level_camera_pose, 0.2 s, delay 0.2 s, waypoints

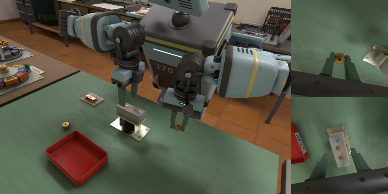R -37 372 522, 0 100 -1, 56 1 83, 54. L 131 418 447, -1 100 1, -94 -1 33, 24. Base. Camera 502, 3 57 82, 100 -6 0
R491593381500600499556501583054 L533604362499600501406499533024 B500500500

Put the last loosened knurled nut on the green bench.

R493594379500600498555501584054 L538612360500600501412499548016
